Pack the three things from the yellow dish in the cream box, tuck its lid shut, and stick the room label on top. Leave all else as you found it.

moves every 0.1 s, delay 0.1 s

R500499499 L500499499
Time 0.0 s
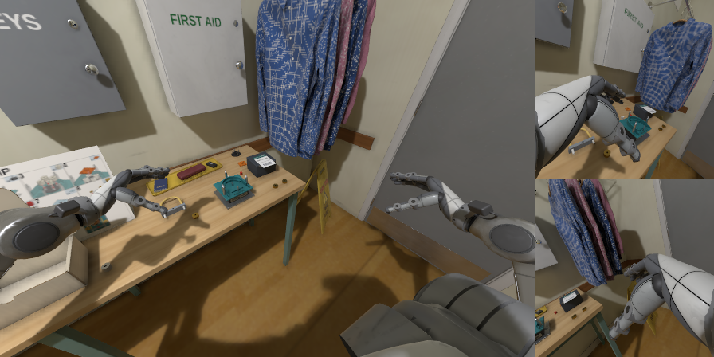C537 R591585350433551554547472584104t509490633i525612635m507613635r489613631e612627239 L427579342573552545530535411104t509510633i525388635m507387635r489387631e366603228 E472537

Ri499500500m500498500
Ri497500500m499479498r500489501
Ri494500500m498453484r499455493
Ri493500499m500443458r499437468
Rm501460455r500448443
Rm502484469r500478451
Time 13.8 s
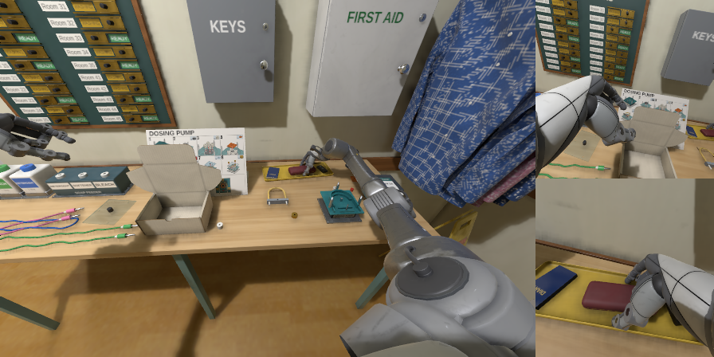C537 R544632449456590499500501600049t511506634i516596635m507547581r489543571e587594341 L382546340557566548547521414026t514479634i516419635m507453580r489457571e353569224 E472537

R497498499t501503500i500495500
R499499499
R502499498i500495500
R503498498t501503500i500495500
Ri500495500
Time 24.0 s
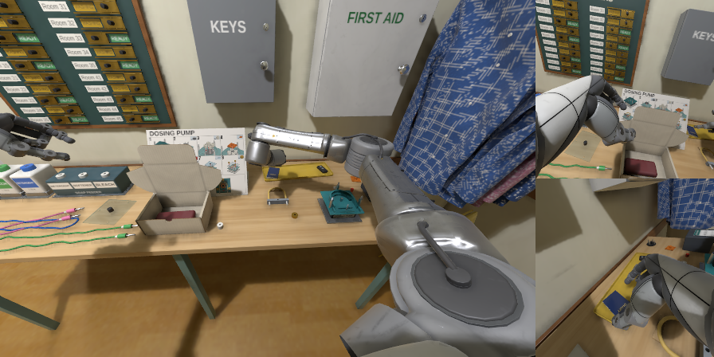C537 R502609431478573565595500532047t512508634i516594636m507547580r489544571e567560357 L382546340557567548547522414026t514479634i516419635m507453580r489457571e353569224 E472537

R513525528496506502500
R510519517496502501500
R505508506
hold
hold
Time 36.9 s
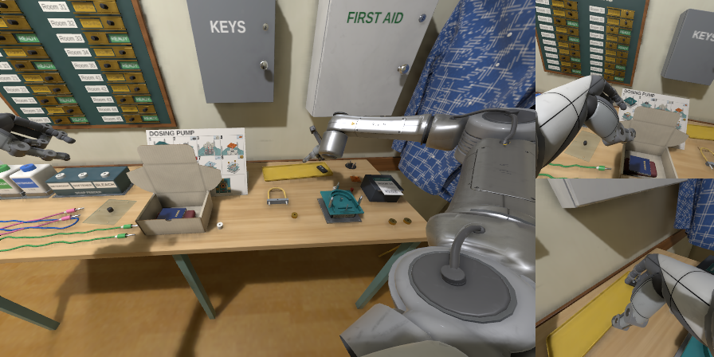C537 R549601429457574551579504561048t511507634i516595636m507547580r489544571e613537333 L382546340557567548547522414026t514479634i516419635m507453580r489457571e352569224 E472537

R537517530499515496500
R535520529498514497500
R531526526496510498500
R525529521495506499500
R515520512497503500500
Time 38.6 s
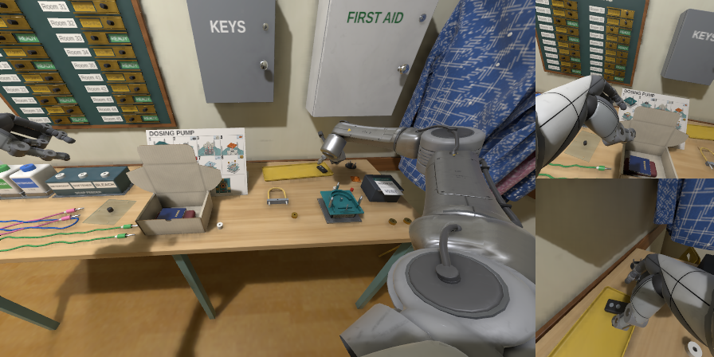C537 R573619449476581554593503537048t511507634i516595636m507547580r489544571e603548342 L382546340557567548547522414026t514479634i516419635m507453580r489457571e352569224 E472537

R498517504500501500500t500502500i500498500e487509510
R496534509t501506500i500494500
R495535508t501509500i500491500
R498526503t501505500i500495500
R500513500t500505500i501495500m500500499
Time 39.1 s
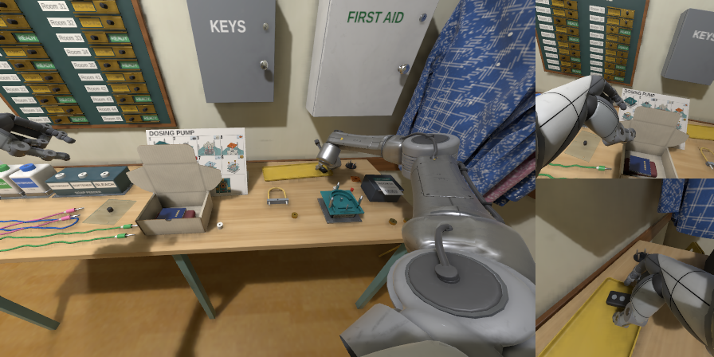C537 R572631452477581554593503536038t512513634i516588636m507547580r489544571e598554345 L382546340557567548547522414026t514479634i516419635m507453580r489457571e353569224 E472537

Rt500498500i500499500m500500501
Rt500502500i500497500
R499500499m500500501
hold
Rt501503500m500500499
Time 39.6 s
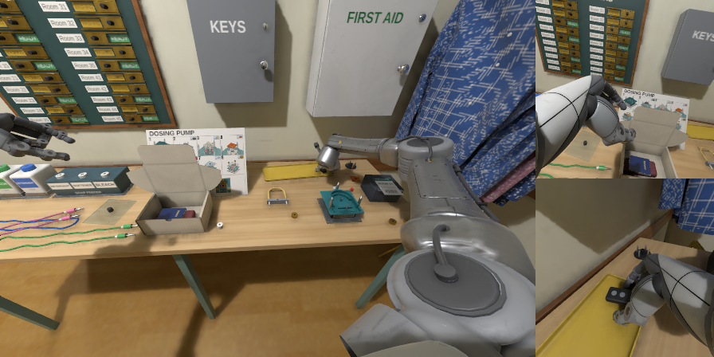C537 R572633453477581554593503536034t513515634i516584636m507547581r489544571e597556346 L382546340557567548547522414026t514479634i516419635m507453580r489457571e353569224 E472537

Rt501503500i500496500
R499500502t501504500i500495500
Rt501504500i500494500
R500499498t501504500i500494500
R501499496t501504500i500494500
Rt501504500i500494500
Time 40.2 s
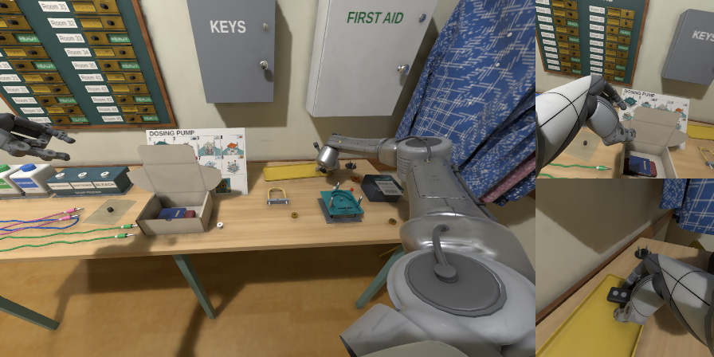C537 R572633453477581554593503536027t513519634i517577636m507547580r489544571e596556346 L382546340557567548547522414026t514479634i516419635m507453580r489457571e353569224 E472537

Rt501504500i500494499
Rt501504500i500494499
Rt501504500i500495500
Rt500502500i500499500
R500498499t501509498i501492497m500500498r500500499
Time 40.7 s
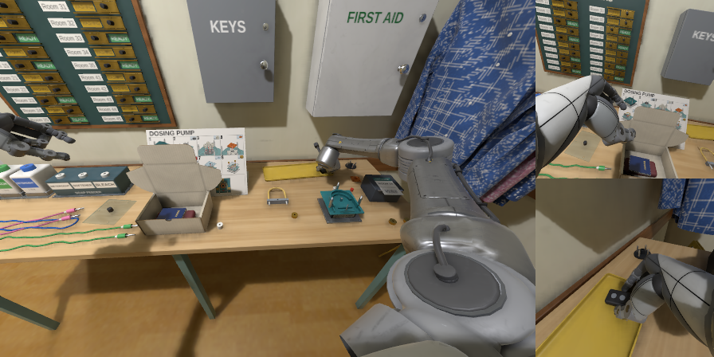C537 R572633453477581554593503536019t514524634i517570636m507547580r489544571e597556346 L382546340557567548547522414026t514479634i516419635m507453580r489457571e353569224 E472537

R500497499t501516496i502485495m500500496r500500497
R500491499t500510498i501491497
R500484499t500507499i501493499m500500497r500500497
R500476499t500507499m500500497r500500497
R500466499t500507499i501493498m500500497r500500497
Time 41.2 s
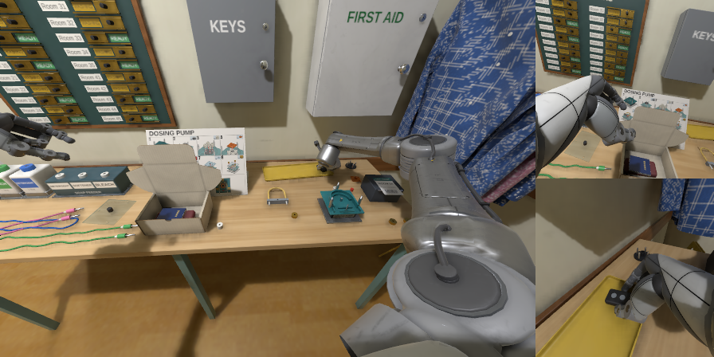C537 R572630453477581554593503536017t514525634i517570635m507547576r489544568e598554345 L382546340557567548547522414026t514479634i516419635m507453580r489457571e352569224 E472537

R499470498t500508499m500500497r500500497
R500483499t500508499m500500497r500501497
Rt500508498m500500497r500501497
Rt500508498m500500497
Rt500508498m500501497r500501498
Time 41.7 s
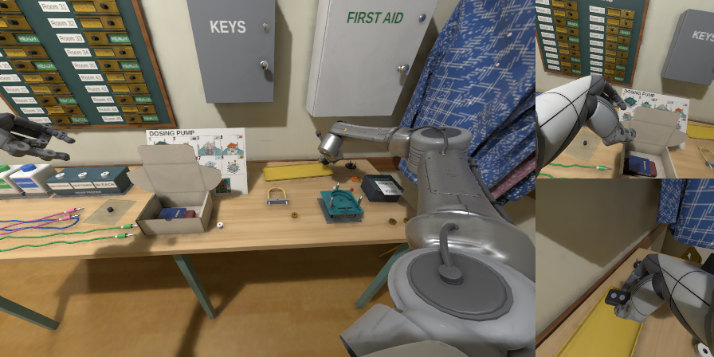C537 R572620453477581554593503536017t514525634i517570635m507547571r489545563e600549344 L382546340557567548547522414026t514479634i516419635m507453580r489457571e352569224 E472537

Rt500507499
R498496496500499500500t500507499m500501499r500501499
R490485489502493501500t500507499r500501499
R481473481504486501500t500508498
R477468477505483502500t500509498i501492498
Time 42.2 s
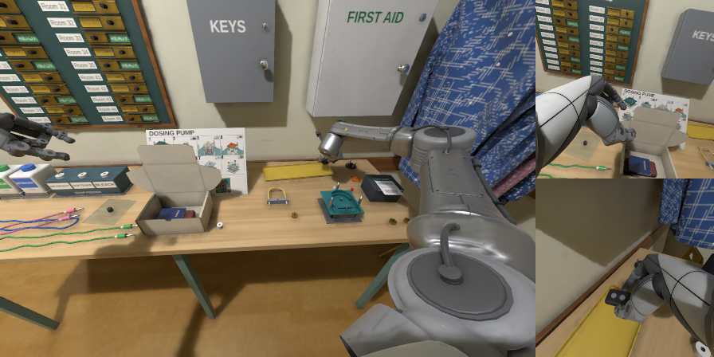C537 R570617451474580554592503540018t514525634i517570635m507548568r489546560e602548342 L382546340557567548547522414026t514479634i516419635m507453580r489457571e353569224 E472537

R475469476505483502500t500511498i501490497
R474473475505482502500t500513498i501488497
R472477475505482502500t501515497i502486496
R469481472503485502500t501517496i503484495
R465485468502488502500t501518495i503482494
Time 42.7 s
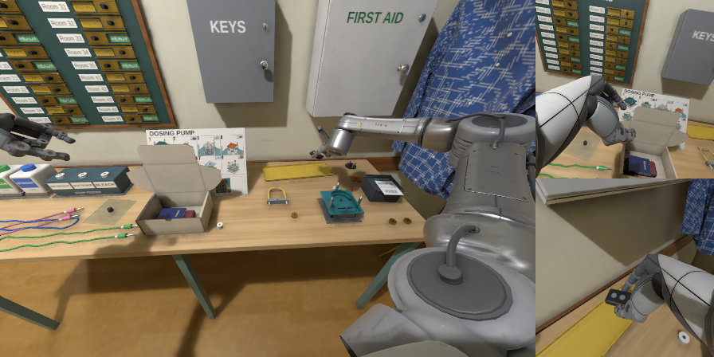C537 R556603438455574550574500567017t514526634i516570635m507548568r489546560e613538333 L382546340557567548547522414026t514479634i516419635m507453580r489457571e352569224 E472537

R462491466501489502500t501518495
R461496466500489502500t500518495
R462499466500490502500t501518496
R462500466501490502500t501518496
R461500466501490502500t501518496e494500506
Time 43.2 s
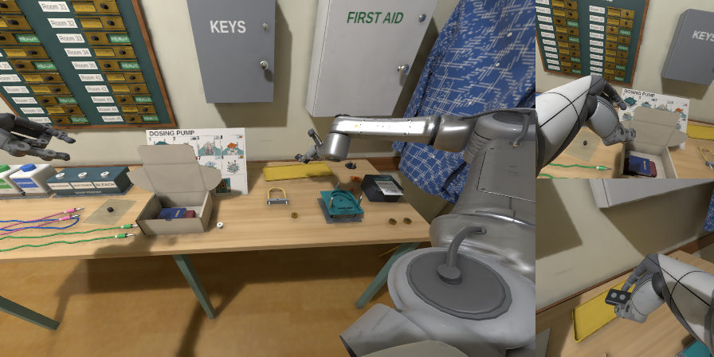C537 R536599420443571541559500581017t515526634i517569635m507548568r489546560e616535330 L382546340557567548547522414026t514479634i516419635m507453580r489457571e353569224 E472537

R461500466500490502500t500515496i502485495
R461499466500490502500t499508498i501491497
R461500466500490502500t500511498i502489497
R462500466501490502500t499507499i501493499
R462500466501490502500t500508499
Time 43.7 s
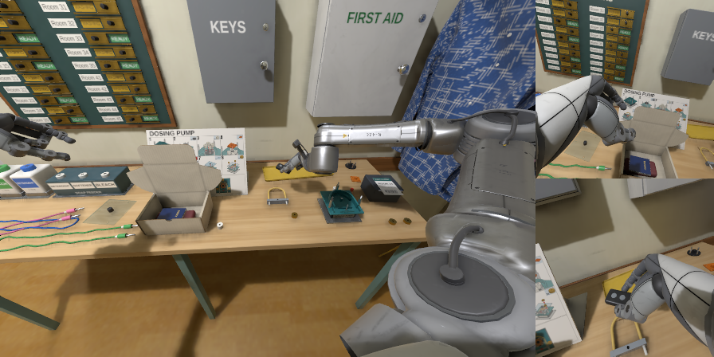C537 R514599401434569531543501590018t514525634i517569635m507548568r489546560e613537333 L382546340557567548547522414026t514479634i516419635m507453580r489457571e353569224 E472537

R461501466500490501500t500507498
R461500467500490501500t499508499
R462500467501490502500t499507499i501492498e482509516
R462500467501490502500t499507499e479510517
R460501469501490502500t499508499e475512519
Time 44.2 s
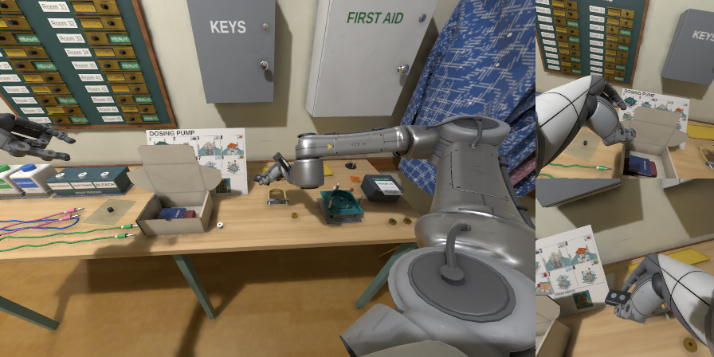C537 R493599382428567519526501597018t514525634i517570635m507548568r489546560e605542340 L382546340557567548547522414026t514479634i516419635m507453580r489457571e353569224 E472537

R457501472501490502500t500510498i501490497
R455502476500490501500t500510498
R453502480500491500500t500510498
R452503485500494498500t500510498
R450503489500496496500t500510498
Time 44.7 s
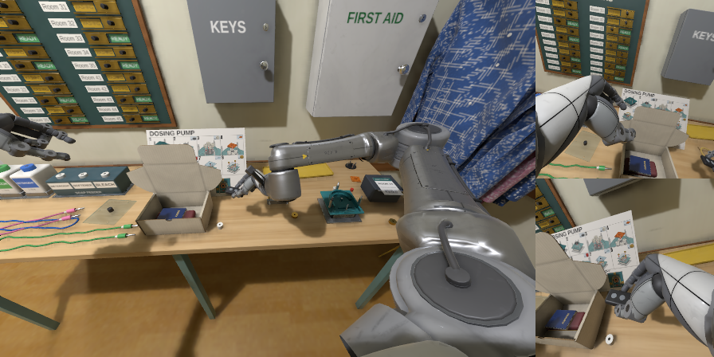C537 R469601367425565506508500600018t514525634i516569635m507548568r489546560e588550351 L382546340557567548547522414026t514479634i516419635m507453580r489457571e353569224 E472537

R449503493500497496500t500510498e444508518
R449504497500497496500t500512497i502489497
R449505500500497495500t500514497i502487497
R450505501500497495500t500516496i503485495
R450504502500498496500t500518496i503482495
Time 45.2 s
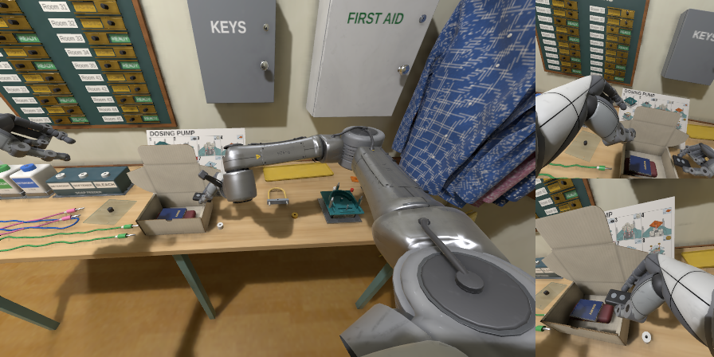C537 R441604364430571501502500600017t514525634i517569635m507548568r489546560e558555359 L382546340557567548547522414026t514479634i516419635m507453580r489457571e353569224 E472537

R450505502500498496500t500520495i503481494
R451508502500497496500t500521495i502480494
R454512502500497496500t500521495i502480493
R466523501499500495500t501521495
R480532501499503495500t500521495
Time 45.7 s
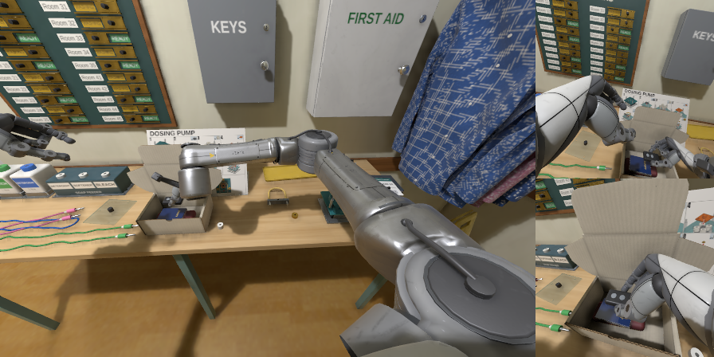C537 R413609364437578497496501600017t514526634i516569635m507548568r489546560e531557358 L382546340557567548547522414026t514479634i516419635m507453580r489457571e353569224 E472537

R492532501499503497500t500521495
R499525501499502499500t500521494
R502513500t500518495i503483494
Rt499511498i502489497
Rt499509498i502491497
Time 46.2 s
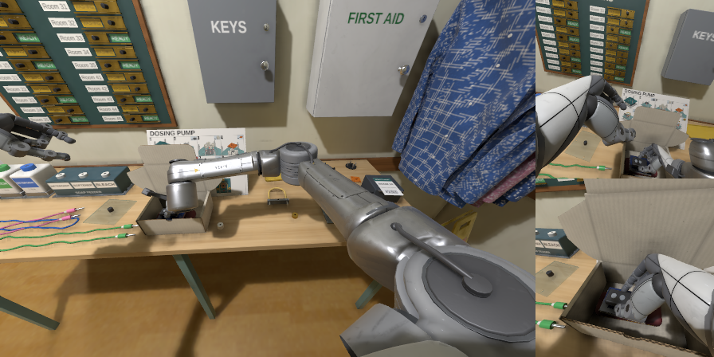C537 R407623364441581497500503600017t514525634i516569635m507548568r489546560e521564355 L382546340557567548547522414026t514479634i516419635m507453580r489457571e353569224 E472537

Rt499510498
Rt499510498i501491498
Rt499510498
R502500500t499510498
R503500501t499510498
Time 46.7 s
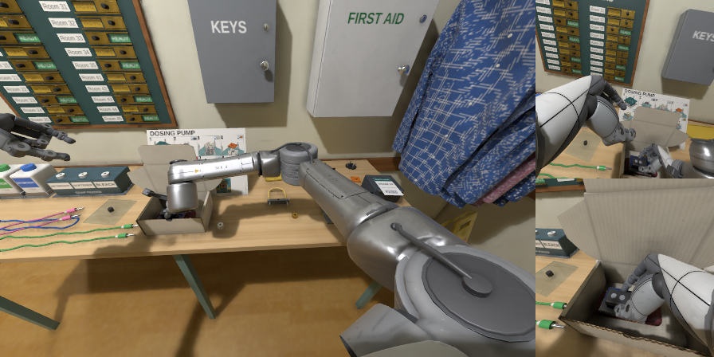C537 R408623364441581498500503600018t514525634i517569636m507548568r489546560e522564355 L382546340557567548547522414026t514479634i516419635m507453580r489457571e353569224 E472537

Rt499510498
Rt498510498
Rt498510498
Rt498510498
Rt499506499i501494498
R500500499t500501500i500499500
R500501499t500499500i500501500
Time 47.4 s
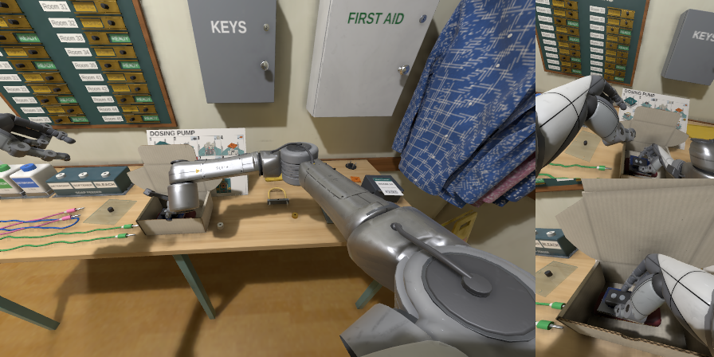C537 R408624364441581498500503600018t514525634i517570636m507548568r489546560e522565355 L382546340557567548547522414026t514479634i516419635m507453580r489457571e353569224 E472537

hold
R503496500t500499500i500501500
R503488500t500499500i500501500
R504477499501499501500t499496500i500504500
R508466498502498503500t499494500i500509500m500499505r500498504
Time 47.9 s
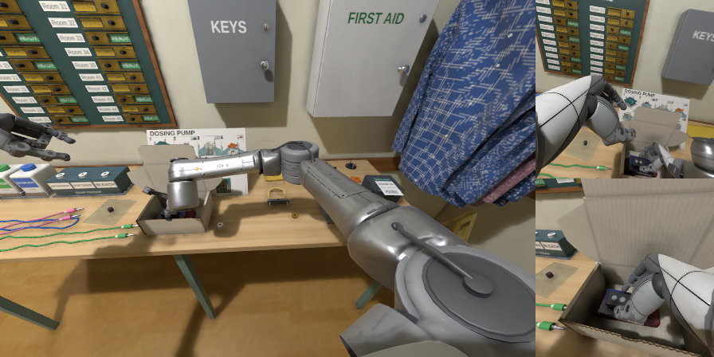C537 R408621364441581498499503600021t514523634i517572636m507548568r489546560e522564355 L382546340557567548547522414026t514479634i516419635m507453580r489457571e353569224 E472537

R515463495502497505500t500496500m500498508r500497507
R526468490501497506500t500499500m500498508r500497507
R534477485500497506500t500502500m500500506r500499506
R538484481500497505500m500501504r500500504
R539488480500497505500t500502500
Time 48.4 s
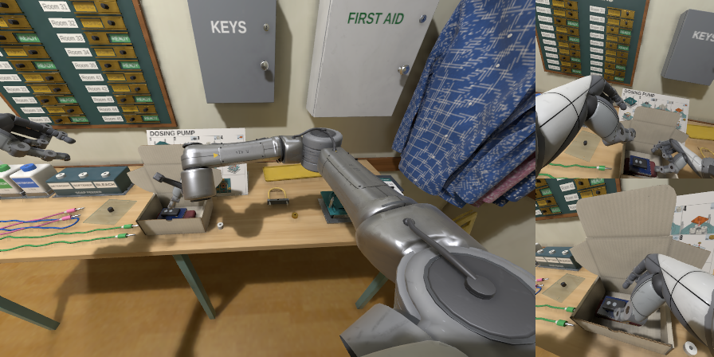C537 R420605360434575497494500600028t513519634i517580636m507547578r489543569e536556359 L382546340557567548547522414026t514479634i516419635m507453580r489457571e353569224 E472537

R538490480499498505500m500500502r500500502
R532492483499498504500
R518495490
R507498496
hold
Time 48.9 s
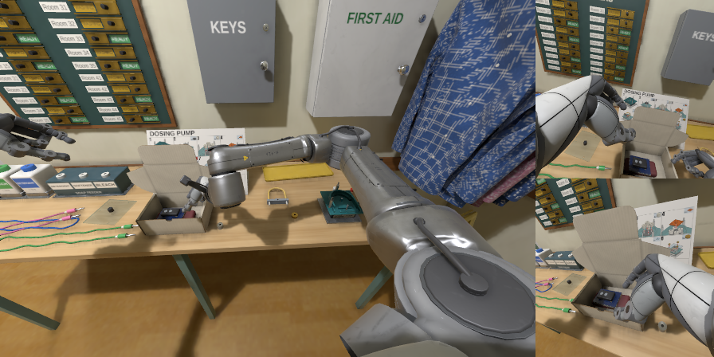C537 R435600352429570494491500600027t514521634i517581636m507547580r489543571e553554359 L382546340557567548547522414026t514479634i516419635m507453580r489457571e353569224 E472537

hold
hold
hold
B499503495
B498508483
B496515469
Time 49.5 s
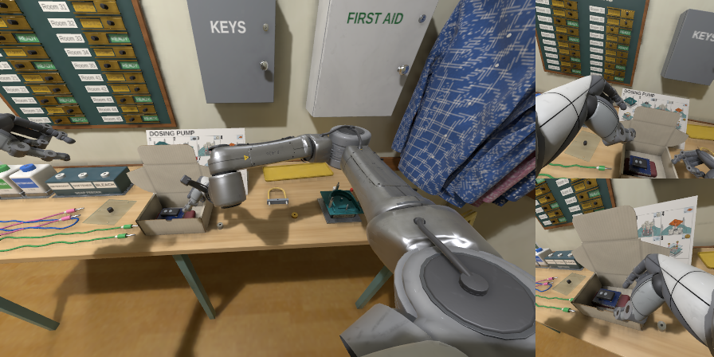C537 R435600352429570494491500600027t514521634i517581636m507547580r489543571e553554359 L382546340557567548547522414026t514479634i516419635m507453580r489457571e353569224 E472537

B494521457
B493526446
B492531437
B491534431
R500500499 B491535427
